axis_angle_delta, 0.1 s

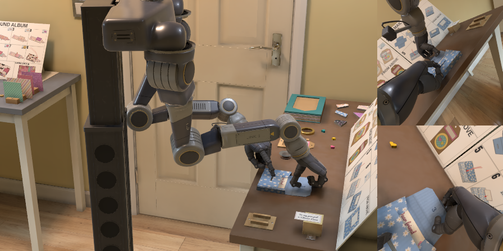R 499 -40 1, -15 -2 -99, 98 12 -15, 23, tips 17 19 106, 17 71 106, 6 44 74, -10 40 66, -22 39 60. L 369 79 6, 18 -18 -97, -68 69 -26, 0, tips 32 -78 94, 28 -110 121, 5 -40 64, -10 -38 58, -22 -38 54. Base. Camera 100 -1560 857, 2 92 -38, 100 -2 -1

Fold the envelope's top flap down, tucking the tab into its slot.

right position: 0.0 0.1 0.1; rotation: 0.25 0.40 0.88 1.1; gripper: 2.0; thumb: 0.0 0.0 0.1; index: 0.1 -0.4 -0.1; middle: 0.0 0.0 0.0; ring: 0.0 0.0 0.0; little: 0.1 0.0 -0.1
left position: 0.0 0.1 -0.3; rotation: 0.79 0.55 0.28 1.0; gripper: 0.1; thumb: 0.0 0.0 0.0; index: -0.1 0.1 0.1; middle: 0.0 0.0 0.0; ring: 0.0 0.0 0.0; little: 0.0 0.0 0.0
base: 0.0 0.0 0.0
